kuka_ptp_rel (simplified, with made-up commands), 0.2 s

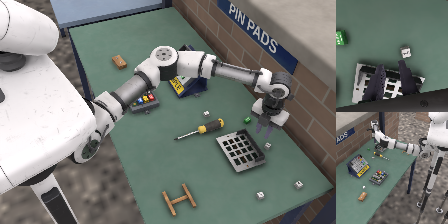R joints -14 100 95 74 -101 -88 -70, 806 -241 66, 0 -1 -100, 18 -98 1, 24. Torso joints 630. Base. Camera 107 -564 913, 43 53 -73, 78 -62 1

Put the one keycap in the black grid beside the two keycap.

PTP_REL {A1 3.25, A2 -1.56, A3 1.16, A4 -3.49, A5 0.93, A6 0.99, A7 0.33}
SET_torso({t1 0.9})
